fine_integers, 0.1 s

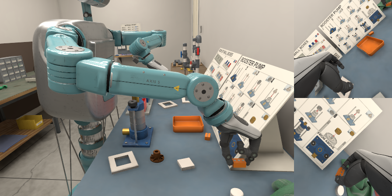R 609 -456 68, 0 0 -100, 100 5 0, 13, tips 15 27 124, 15 67 126, 6 44 66. L 390 25 129, -3 -1 -100, -100 0 3, 32, tips 15 -14 124, 15 -79 125, 6 -43 74. Base. Camera 454 -885 382, -14 94 -31, 99 13 -7
60898,-45642,6801,21614,22791,-1,1348,1524,2664,12422,1535,6651,12553,646,4374,6588,38977,2467,12892,22043,-22059,-222,3233,1480,-1394,12431,1497,-7950,12523,643,-4304,7374,0,0,0

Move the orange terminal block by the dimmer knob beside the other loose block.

56836,-44653,8602,20760,23688,1,21,1620,3816,12139,1689,5463,12261,644,4371,6393,38964,2470,12887,22048,-22062,-220,3245,1467,-1343,12432,1476,-7888,12521,645,-4306,7386,-2,4,0
